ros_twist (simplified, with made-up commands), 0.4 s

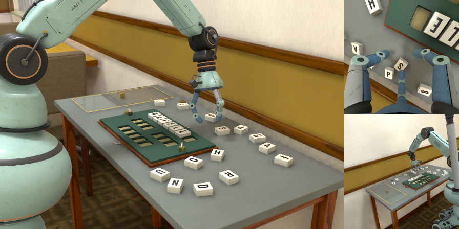R 483 -203 66, -11 -28 -95, 33 89 -30, 60, tips 0 -38 146, 33 19 147, -33 19 147. Base. Camera -435 -941 498, 66 67 -34, 71 -71 0

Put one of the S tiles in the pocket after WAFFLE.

twist: {linear: {x: 0.079, y: -0.040, z: -0.052}, angular: {x: 0.01, y: 0.01, z: -0.10}}
gripper: {position: 0.060}
thumb: {thumb_x: 0.000, thumb_y: 0.000, thumb_z: 0.000}
index: {index_x: 0.000, index_y: 0.000, index_z: 0.000}
middle: {middle_x: 0.000, middle_y: 0.000, middle_z: 0.000}
cmd_vel: {linear: {x: 0.000, y: 0.000}, angular: {z: 0.000}}
